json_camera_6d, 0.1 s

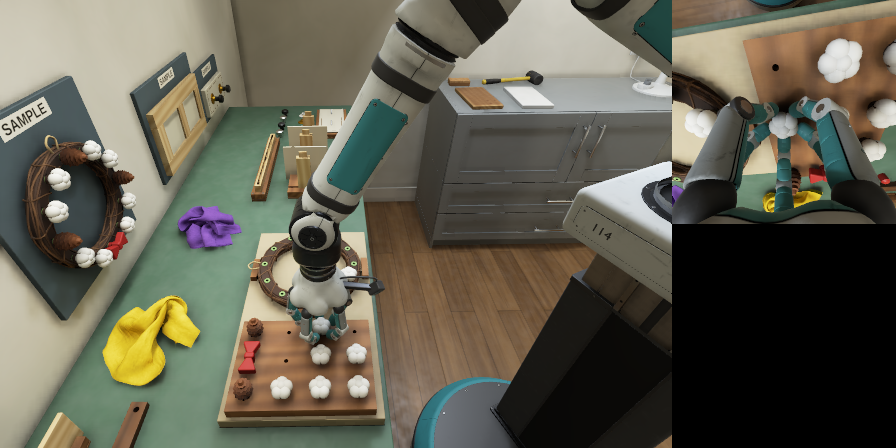R -29 192 685, 1 78 62, -87 31 -38, 33, tips 0 -24 147, 23 -8 147, 15 20 148, -14 20 148, -24 -8 147. Base. Camera 649, -1 -78 -62
{"arm": {"position": [-0.029, 0.192, 0.685], "rotation": [0.485, 0.542, -0.686, -0.874, 0.306, -0.377], "gripper": 0.033, "thumb": [0.000, -0.024, 0.147], "index": [0.023, -0.008, 0.147], "middle": [0.015, 0.020, 0.148], "ring": [-0.014, 0.020, 0.148], "little": [-0.024, -0.008, 0.147]}, "base": [0.000, 0.000, 0.000]}

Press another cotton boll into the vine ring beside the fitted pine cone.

{"arm": {"position": [-0.029, 0.192, 0.685], "rotation": [0.485, 0.542, -0.686, -0.874, 0.306, -0.377], "gripper": 0.018, "thumb": [0.000, -0.016, 0.143], "index": [0.013, -0.004, 0.142], "middle": [0.009, 0.011, 0.142], "ring": [-0.009, 0.011, 0.142], "little": [-0.015, -0.005, 0.142]}, "base": [0.000, 0.000, 0.000]}
